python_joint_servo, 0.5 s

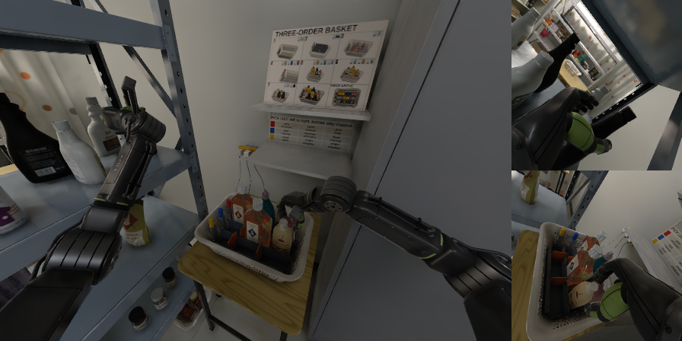R joints 60 51 -52 118 55 -75 33, 500 -169 1014, 9 3 -100, 91 41 9, 49, tips 15 15 124, 24 79 125, 6 79 125, -10 40 66, -21 39 60. L joints 75 12 -25 62 -37 -71 137, 753 340 1325, 99 14 0, 14 -99 0, 71, tips 15 -4 124, 21 -90 125, 4 -90 125, -12 -91 122, -28 -92 108. Torso joints 440. Base. Head -7 30. Camera 114 -11 1435, 86 -10 -50, -12 -99 0
right.servo_j([1.043, 0.887, -0.906, 2.051, 0.967, -1.308, 0.576])
right.gripper.move(0.049)
right.move_thumb(0.015, 0.015, 0.124)
right.move_index(0.024, 0.079, 0.125)
right.move_middle(0.006, 0.079, 0.125)
right.move_ring(-0.010, 0.040, 0.066)
right.move_little(-0.021, 0.039, 0.060)
left.servo_j([1.316, 0.218, -0.434, 1.084, -0.646, -1.237, 2.397])
left.gripper.move(0.071)
left.move_thumb(0.015, -0.004, 0.124)
left.move_index(0.021, -0.090, 0.125)
left.move_middle(0.004, -0.090, 0.125)
left.move_ring(-0.012, -0.091, 0.122)
left.move_little(-0.028, -0.092, 0.108)
torso.move(0.440)
base.move(0.000, 0.000, 0.000)
head.move(-0.121, 0.520)

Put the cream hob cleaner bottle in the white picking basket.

right.servo_j([1.043, 0.887, -0.906, 2.053, 0.967, -1.308, 0.577])
right.move_thumb(0.015, 0.014, 0.124)
right.move_little(-0.021, 0.039, 0.059)
left.servo_j([1.499, 0.129, -0.465, 0.620, -0.735, -1.047, 2.584])
left.move_thumb(0.015, -0.003, 0.124)
left.move_little(-0.028, -0.093, 0.108)
